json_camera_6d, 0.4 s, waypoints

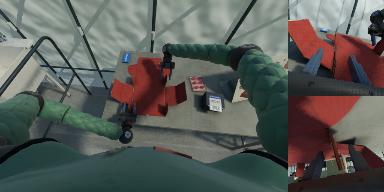R 168 -139 981, -5 97 24, 100 6 -2, 54. L -96 59 855, 6 -85 52, 100 5 -3, 55. Base. Head 3 60. Camera 831, 0 -50 -87
{"right": {"position": [0.168, -0.139, 0.981], "rotation": [0.029, -0.235, 0.972, 0.998, 0.059, -0.016], "gripper": 0.054}, "left": {"position": [-0.096, 0.059, 0.855], "rotation": [0.000, -0.522, -0.853, 0.998, 0.049, -0.030], "gripper": 0.055}, "base": [0.000, 0.000, 0.000], "head": [0.056, 1.042]}

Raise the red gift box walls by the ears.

{"right": {"position": [0.166, -0.131, 0.986], "rotation": [0.026, -0.212, 0.977, 0.998, 0.061, -0.014], "gripper": 0.054}, "left": {"position": [-0.096, 0.056, 0.859], "rotation": [-0.002, -0.498, -0.867, 0.998, 0.049, -0.031], "gripper": 0.054}, "base": [0.000, 0.000, 0.000], "head": [0.054, 1.041]}
